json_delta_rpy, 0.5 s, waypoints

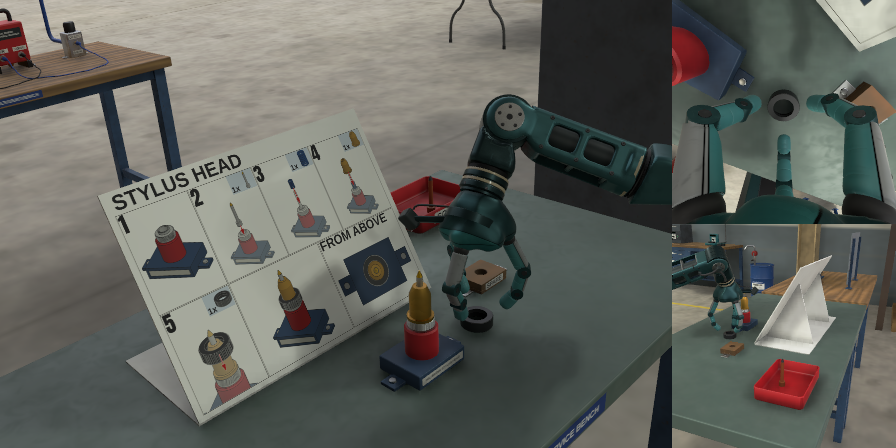R 476 281 904, 0 0 -100, 9 -100 0, 61, tips 0 -39 152, 34 19 152, -34 19 153. Camera -39 997 1448, 67 -60 -43, -69 -71 -8

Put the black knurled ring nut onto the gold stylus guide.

{"arm": {"position": {"x": 0.0, "y": 0.2, "z": -26.5}, "rotation": {"roll": 0.0, "pitch": -0.2, "yaw": -0.1}, "grip": 0.31, "thumb": {"thumb_x": 0.0, "thumb_y": 10.2, "thumb_z": 0.2}, "index": {"index_x": -8.8, "index_y": -4.8, "index_z": -0.1}, "middle": {"middle_x": 9.0, "middle_y": -4.9, "middle_z": -0.1}}}
